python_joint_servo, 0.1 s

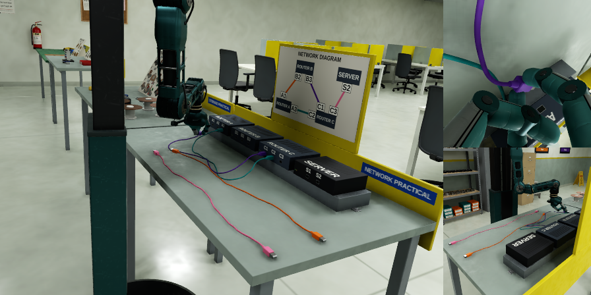R joints -59 -2 106 0 -102 -1, 279 332 913, 34 58 -74, 38 64 67, 24, tips 0 30 106, 14 8 156, -13 8 156. Torso joints 812. Base. Camera -152 -1222 1369, 31 90 -30, 95 -31 7
arm.servo_j([-1.028, -0.035, 1.847, -0.001, -1.779, -0.010])
arm.gripper.move(0.024)
arm.move_thumb(0.000, 0.030, 0.106)
arm.move_index(0.014, 0.008, 0.156)
arm.move_middle(-0.013, 0.008, 0.156)
torso.move(0.812)
base.move(0.000, 0.000, 0.000)

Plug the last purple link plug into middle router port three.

arm.servo_j([-0.963, -0.118, 1.949, -0.005, -1.797, 0.099])
arm.gripper.move(0.009)
arm.move_index(0.004, 0.002, 0.151)
arm.move_middle(-0.004, 0.002, 0.152)
